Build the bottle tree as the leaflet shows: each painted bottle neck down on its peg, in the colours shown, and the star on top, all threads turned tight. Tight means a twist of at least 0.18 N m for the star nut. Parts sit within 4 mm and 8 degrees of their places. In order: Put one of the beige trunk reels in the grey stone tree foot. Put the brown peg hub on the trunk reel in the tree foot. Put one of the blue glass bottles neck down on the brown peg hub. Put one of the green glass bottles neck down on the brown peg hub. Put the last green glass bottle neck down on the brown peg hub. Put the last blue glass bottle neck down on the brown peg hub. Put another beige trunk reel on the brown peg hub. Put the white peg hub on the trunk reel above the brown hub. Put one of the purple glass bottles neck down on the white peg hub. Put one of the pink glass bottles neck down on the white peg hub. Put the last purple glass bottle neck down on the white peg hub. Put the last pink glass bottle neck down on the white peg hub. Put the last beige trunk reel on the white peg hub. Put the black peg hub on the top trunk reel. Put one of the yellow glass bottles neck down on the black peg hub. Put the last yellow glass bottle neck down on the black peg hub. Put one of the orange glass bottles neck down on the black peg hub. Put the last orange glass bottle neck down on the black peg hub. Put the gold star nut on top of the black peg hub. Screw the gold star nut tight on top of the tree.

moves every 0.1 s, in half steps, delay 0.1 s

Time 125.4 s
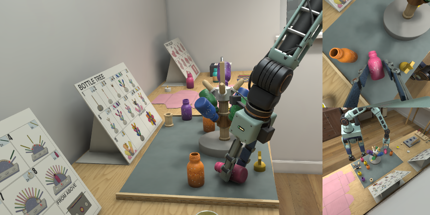C517 R540606451473591531575500566054e616477446

R499502502502500501500
R500500500
R500490500
R499472502497502501500
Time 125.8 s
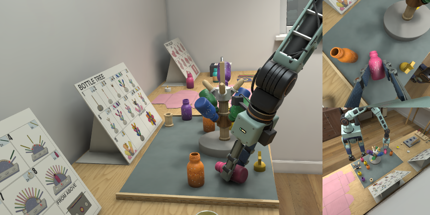C517 R540606451472590532575499567043e617478444

R494442510488510505500
R488420521479522508500
R480408530465538512500
R472404539455548513500
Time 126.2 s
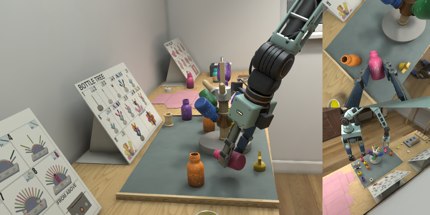C517 R539595454471592527580508560043e620468450

R470404547449554512500
R470406547448556509500
R468406551446560505500
R466410554443560501500
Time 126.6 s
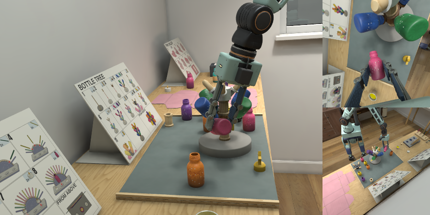C517 R533574463468595505594531517043e622452472

R466418561443558499500
R468424567443558494500
R467430576443560490500
R470440582445556486500
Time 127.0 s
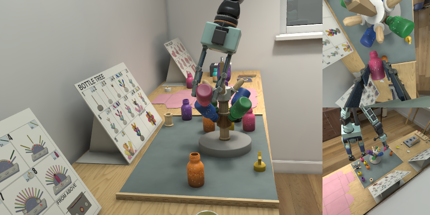C517 R526556476465592480589525461043e624444493

R471448592446556482500
R474456596447552480500
R474462599448552478500
R480470593451546476500
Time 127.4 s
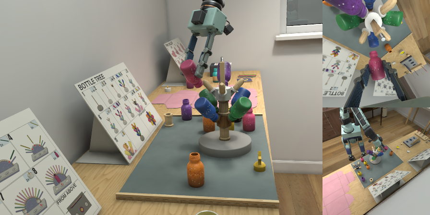C517 R520544495463584459565491424043e622445508

R493484575459538478500
R506504552468528483500
R517518526483516490500
R519522507493506496500
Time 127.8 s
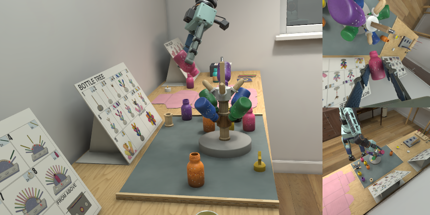C517 R518541511462574445537458417043e618450519

R511516497
R505506499
hold
hold
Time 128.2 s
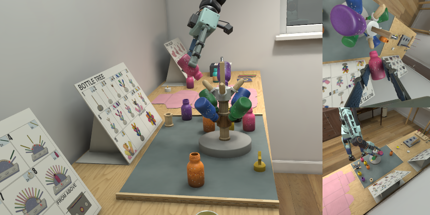C517 R521544512461573444534455418043e618450520

hold
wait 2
R506506497503500499500
R514512496
R516518496
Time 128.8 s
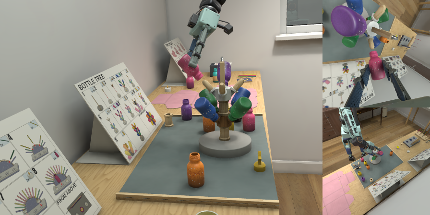C517 R522544512462574444534455417043e619450520

R518520497
R522524494
R523526493
R519524495
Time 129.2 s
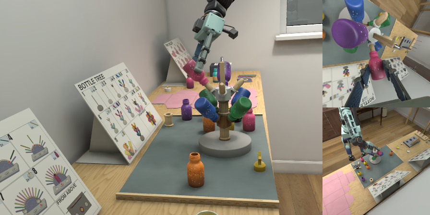C517 R526549511462574445534456417043e620449520

R515520497
R510510499
hold
R500500500
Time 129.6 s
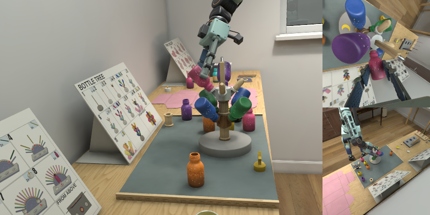C517 R529553510462574445534456417043e620449520

hold
R500500500500500500517
R500498500
R502498501
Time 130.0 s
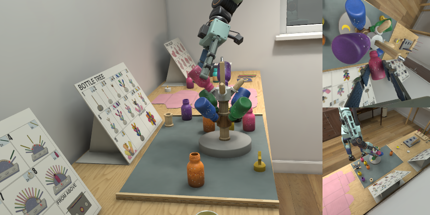C517 R529553510462574445534456417045e620449520

hold
hold
hold
R505490508
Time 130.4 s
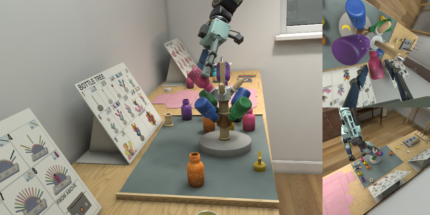C517 R529553510462574445534456417060e620448520

R511480521
R515474546504504500500
R516476572509510501500
R510496594514514504500
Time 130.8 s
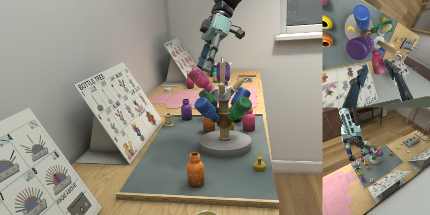C517 R532549517460575448532458415060e623447521

R501520608518520506500
R495538611520522509500
R494546608522522510500
R498550606522522510500
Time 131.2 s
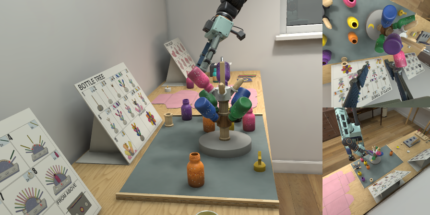C517 R532553540450579464521471407060e625446524

R501554605521522512500
R500556602521520512500
R500562602521520512500
R498564598520520514500
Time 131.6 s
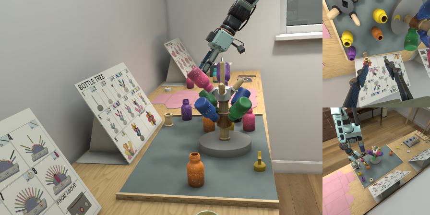C517 R532565562439578484508487401060e624450532

R497566596519520516500
R491570578516516512500
R485572554511510509500
R480556526506506506500
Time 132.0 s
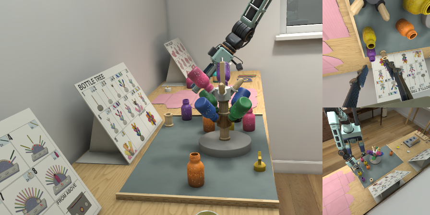C517 R531580581432573501497499400060e622459545

R485536510
R490514501
R498506499
hold
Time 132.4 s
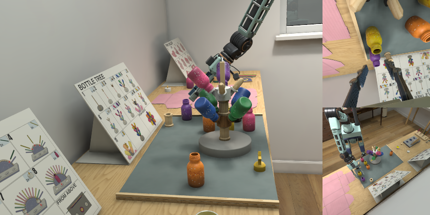C517 R528587583430572503495500400060e618466549

hold
hold
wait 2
R496510500
R490522501
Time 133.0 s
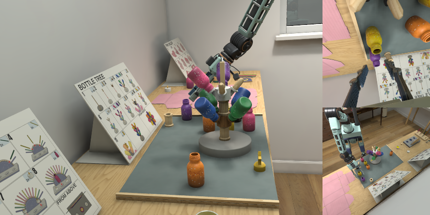C517 R528587583430572504495500400060e618466549

R481540500502500501500
R476554502
R477556500
R481546500
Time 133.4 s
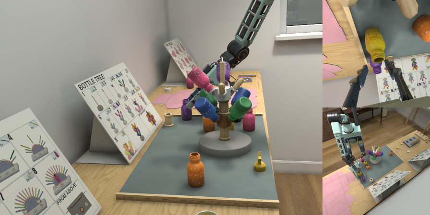C517 R524597583430571504495501400060e613473550

R488532500
R492520502500502500473
R496512500
R498506499500500500500
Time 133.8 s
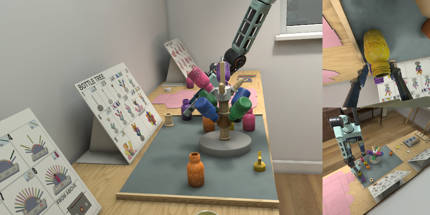C517 R522603583430571504495501400053e609480551

hold
hold
R498486499
R495468492504496498500
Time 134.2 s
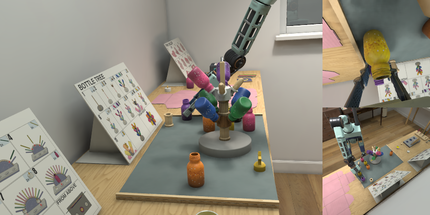C517 R522603583430571504495501400043e609480551

R482448471514488496500
R468436448523480493500
R453436426532472489500
R446442415536466486500
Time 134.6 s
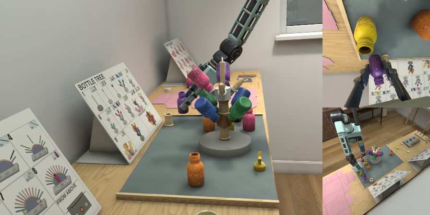C517 R517592576432574506506513401043e610472545

R446452415535464488500e488472437
R451460425532468489500
R456468430529470490500
R454470429528468488500
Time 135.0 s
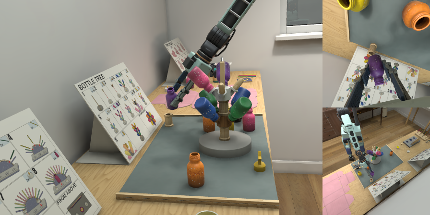C517 R505582558438578508533536413043e607466530

R451470418532464484500
R446470407536460482500
R446472399538454483500
R449476393541450482500
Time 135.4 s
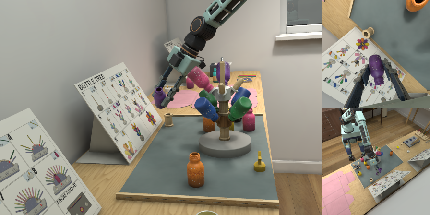C517 R494575540445583511560548437043e599468503

R458482389541446482500
R470490385540444484500
R487498385538442487500
R502506383539440488500
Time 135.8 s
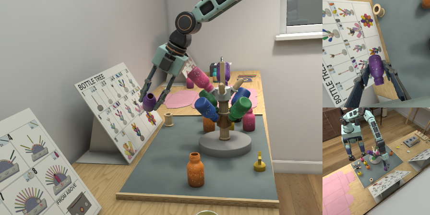C517 R486572516451586515584551483043e597476483

R522516388538442490500
R541524394537444492500
R561534401535446495500
R572540413533452499500
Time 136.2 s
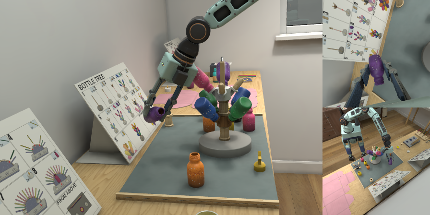C517 R492576492449584518583543535043e602475468

R583546422532454500500
R589548432532458500500
R591550440532460500500
R595552445534462501500
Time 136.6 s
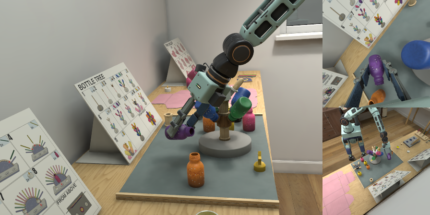C517 R510586475442579519565530570043e614472454

R596552452534464501500
R597554457535464500500
R585552466532468500500
R573556475528472500500
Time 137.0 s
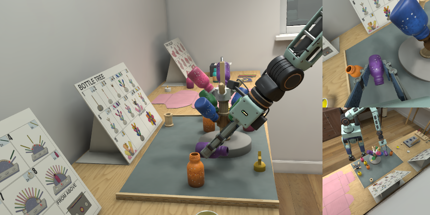C517 R531597465436574522541509591043e629478435

R546546485519482500500
R519534495
R505518499
R500506500500500500500
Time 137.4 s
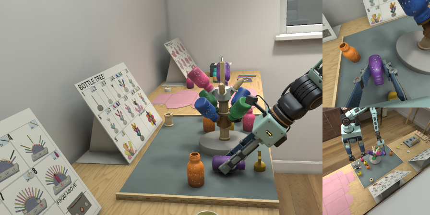C517 R539606462433571523531499595043e639490424

hold
R500502500
hold
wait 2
R500500500500500500510
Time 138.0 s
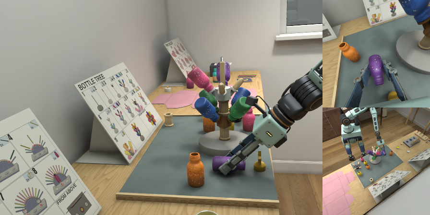C517 R539606462433571523531499595043e639490424

hold
R500500500499500495500
R500498500496500486500
R499498502492500474500
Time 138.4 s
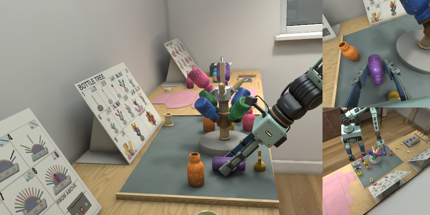C517 R539606462435573522531499595053e638489425

R497500501486500464500
R495498501483500458500
R495496501485500454500
R494494499485500451500
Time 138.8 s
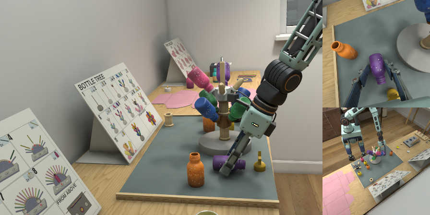C517 R539607463457589515531499595053e621474444

R494494499482500448500
R492494502479500446500
R493498500479500446500
R496500500480500447500
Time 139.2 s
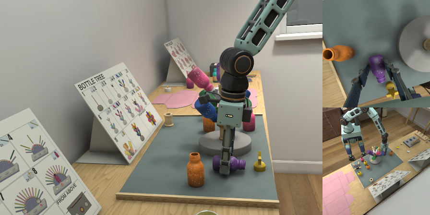C517 R538606463494600504531498595053e604472470

R496502500481500449500
R496502500483500455500
R497502501486500461500
R500502500488500472500
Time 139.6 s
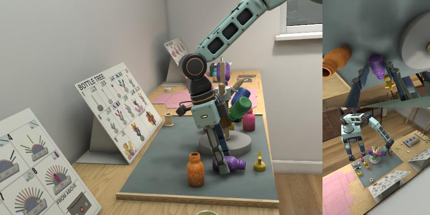C517 R536605463530595492531499595053e590490482

R500504500492500482479
R501504498
hold
R501502498
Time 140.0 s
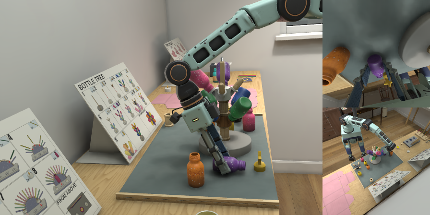C517 R536606463540591488531499595043e586505486

R500500500
R500490500
R500472500497498501500
R499444502492490505500
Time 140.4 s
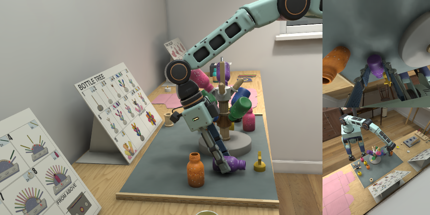C517 R536605463540591488530499595043e586504486

R499420506487480511500
R500402512476464521500
R500394516468448530500e545378538
R500392519467438536500
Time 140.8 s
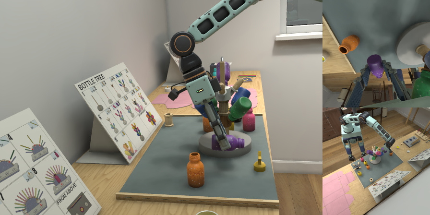C517 R536587465532593482509516598043e590487490

R500394519468436539500
R500396519471434541500
R499396521474432545500
R501402522477432547500
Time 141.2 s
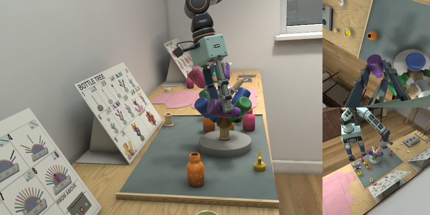C517 R536564469514595472455531583043e603463501

R500404523480432549500
R502410524485434549500
R504424525489442547500
R502454532491452539500
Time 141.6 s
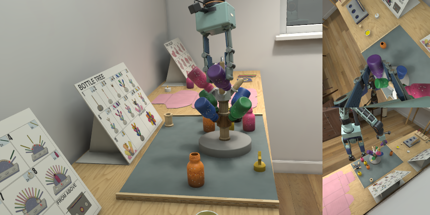C517 R537544474495592461412515546043e619448513

R506484536495466527500
R505510531496482514500
R506518522
R502514513
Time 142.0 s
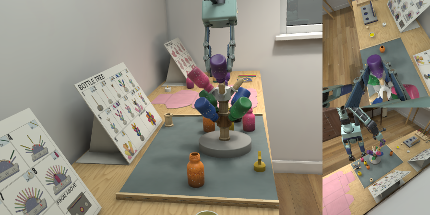C517 R538541480488589456403500526043e627444520

hold
R500500500503500499500
R501500498
hold
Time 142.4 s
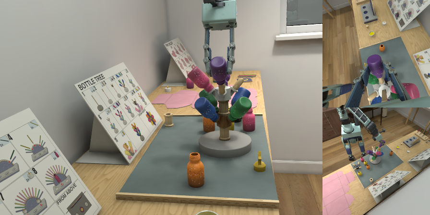C517 R538543481489589457403500526043e626445520

hold
hold
R503506506
R505514512502500501500
R504518516
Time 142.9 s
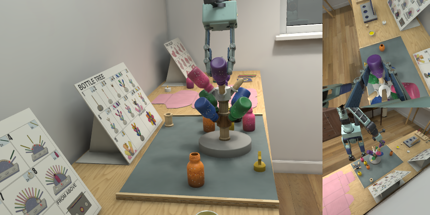C517 R539544482488590457403500526043e626445520

R504520516
R505526519
R507528523
R507524520
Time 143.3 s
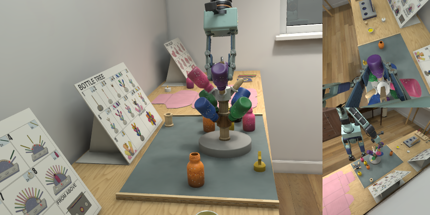C517 R540549486488590458403500526043e626445522

R504518514
R502510508
hold
hold
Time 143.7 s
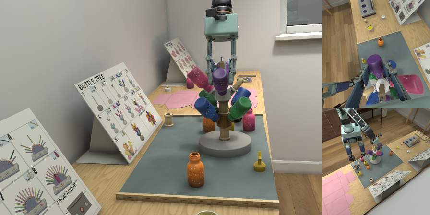C517 R541552489488590458403499526043e625446524

hold
R500498500500500500517
hold
R502498501
hold
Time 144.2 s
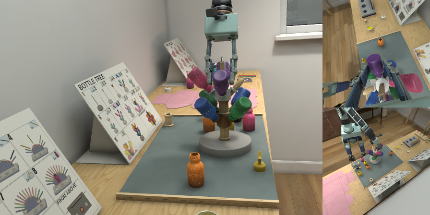C517 R541552489488590458403499526055e625446524

R500500500
hold
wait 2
R503486506
R509472512502498501500
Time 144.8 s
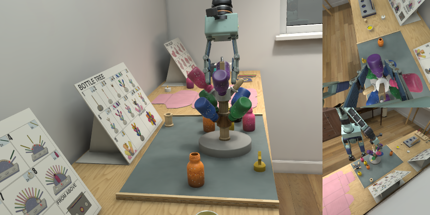C517 R541551489488590458403500526060e625446524

R528456516513492505500
R553448517525484508500
R580462517541476510500
R595490519553470508500
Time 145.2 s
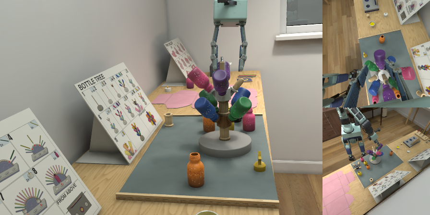C517 R549542493487594469402492517060e635440520

R596518531560470505500
R589538541562472502500
R579550551561476499500
R570558558561478499500
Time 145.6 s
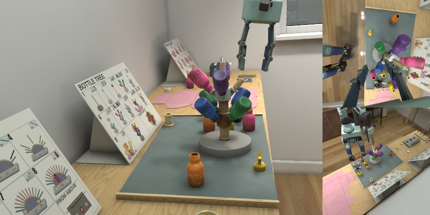C517 R569547500486599508401487491060e652432506

R565562559560482496500
R560566559560484493500
R552572558558484492500
R540576558557484494500
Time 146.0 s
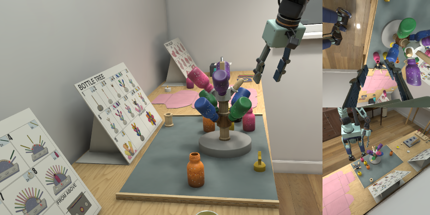C517 R583560513485587548404498473060e649432502

R514578555552482503500
R485578549546478513500
R466574542531478518500
R458572536519480518500
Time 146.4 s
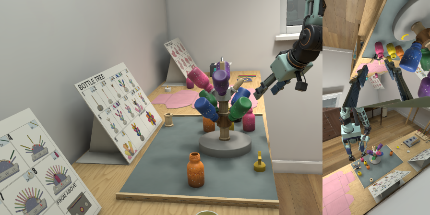C517 R584576524473564572408506461060e623445495

R469556526509488512500
R484538516
R493518508499498502500
hold
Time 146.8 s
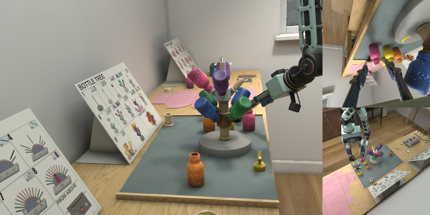C517 R578586529464557574411502455060e607459491

hold
hold
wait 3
R498510503
R494524510
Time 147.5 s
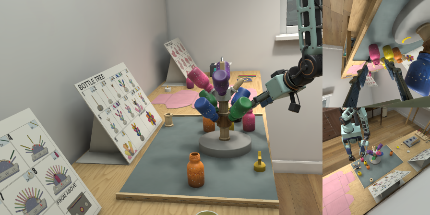C517 R578587529463558573411501454060e607460491

R491542520
R487554525
R487554525
R490546522
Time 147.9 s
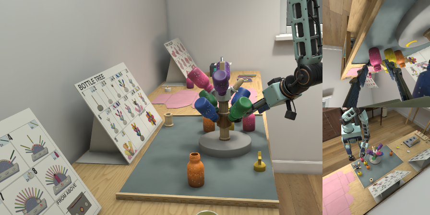C517 R576595533463557573411502454060e600467492

R494532515
R497522510500500500473
R497512505
hold
